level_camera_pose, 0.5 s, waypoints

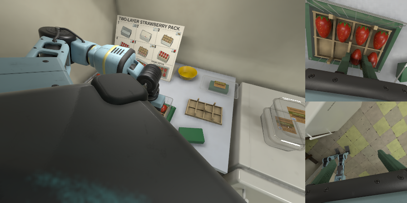R 426 327 -224, 0 100 0, 60 0 -80, 110. L -9 490 346, 1 100 1, 90 0 -43, 30. Base. Head 53 50. Camera 527, 0 76 65, 100 0 0
R607582194500600500560500420110 L498622337501600501590500457030 B500500500 E500500

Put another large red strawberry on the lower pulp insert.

L497609337501600501590500457030
